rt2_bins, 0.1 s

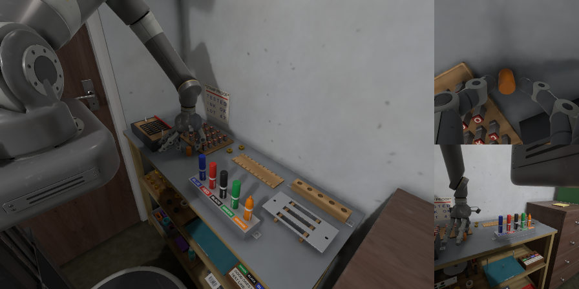R 521 233 40, -4 2 -100, -84 53 5, 32, tips 0 -28 176, 30 122 159, 0 27 178, -30 125 157. Base. Camera 80 -430 584, 57 61 -55, 74 -67 2

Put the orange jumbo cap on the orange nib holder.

0 128 128 128 128 128 128 203 128 130 128 128 128 128 128 127 128 128 128 128 128 128 128
